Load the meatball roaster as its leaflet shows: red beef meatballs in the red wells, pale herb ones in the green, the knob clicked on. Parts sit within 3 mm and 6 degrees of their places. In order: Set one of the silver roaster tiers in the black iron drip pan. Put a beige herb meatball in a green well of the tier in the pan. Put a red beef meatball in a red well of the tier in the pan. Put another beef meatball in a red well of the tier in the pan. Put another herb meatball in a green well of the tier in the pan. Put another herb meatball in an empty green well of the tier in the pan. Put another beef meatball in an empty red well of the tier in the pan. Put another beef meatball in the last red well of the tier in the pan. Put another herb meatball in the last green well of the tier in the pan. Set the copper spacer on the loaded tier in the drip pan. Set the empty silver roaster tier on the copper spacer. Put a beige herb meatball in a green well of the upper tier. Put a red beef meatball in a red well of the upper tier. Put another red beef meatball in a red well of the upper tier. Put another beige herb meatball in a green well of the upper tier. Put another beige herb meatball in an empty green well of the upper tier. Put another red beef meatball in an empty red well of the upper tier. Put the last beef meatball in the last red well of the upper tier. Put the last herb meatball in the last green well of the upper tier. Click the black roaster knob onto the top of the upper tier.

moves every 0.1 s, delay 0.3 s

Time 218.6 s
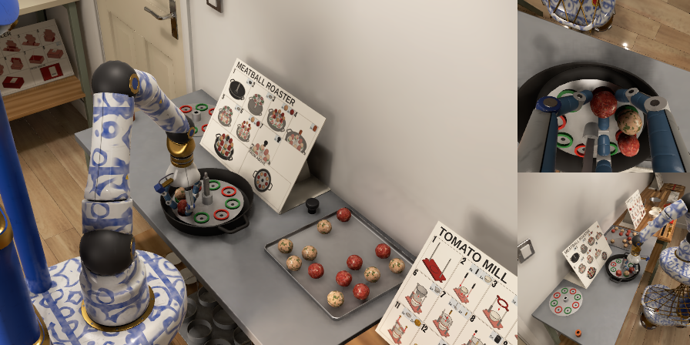C537 R449800602499600500461499592039t500473646i524513646m477513646e426676553

R505460497t500498500
R512453493
R526459485500498500500i501501500
R539472478500497500500e509489480
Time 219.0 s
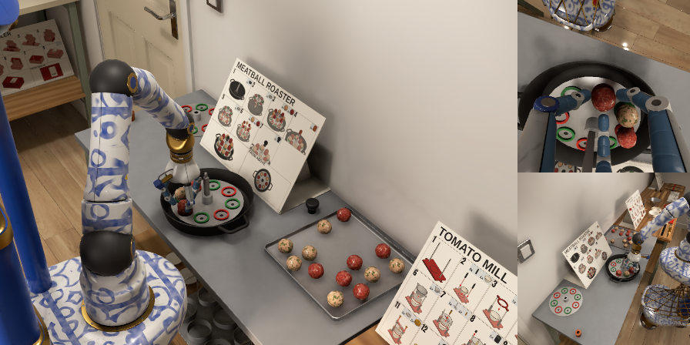C537 R449794602499600501460499592043t500470646i526514646m474515646e425674549

R547489475499496500500
R551502475499496500500
R554508479499497500500
R556509484500497500500
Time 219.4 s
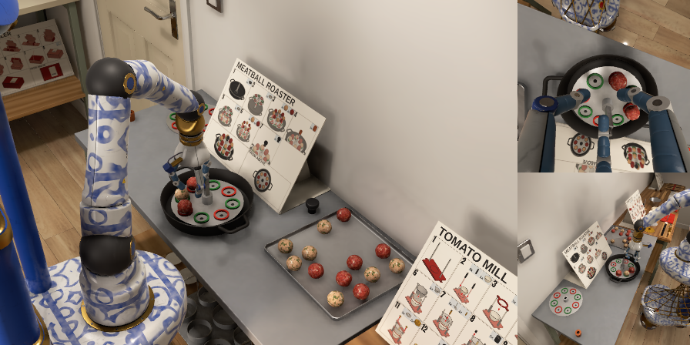C537 R459778596499600501458498591046t500469646i527515646m474515646e427667538

R556509489500496499500
R557509492500496499500
R558509496500496499500
R558509498501496499500
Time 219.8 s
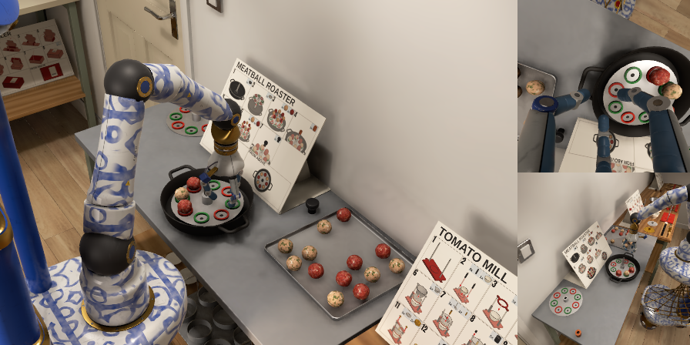C537 R482780587498600501454499589046t500469646i527515646m474515646e437669540

R558509500501496499500
R558509501501496499500
R558510503500496499500e536533511
R557511503500495499500e537536509
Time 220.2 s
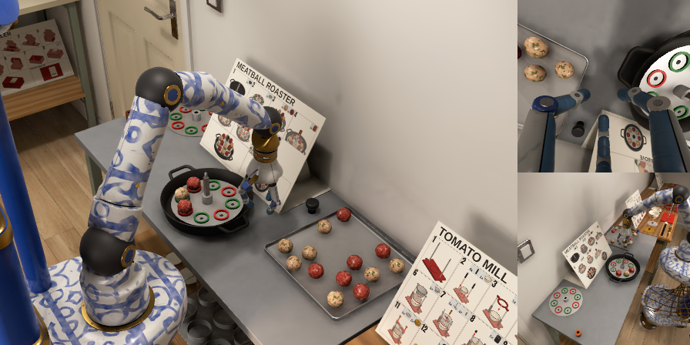C537 R506784586499600500448499586046t500469646i527515646m473515646e451677546

R552513502501496499500e535537505
R544513502
R528511502
R514508502
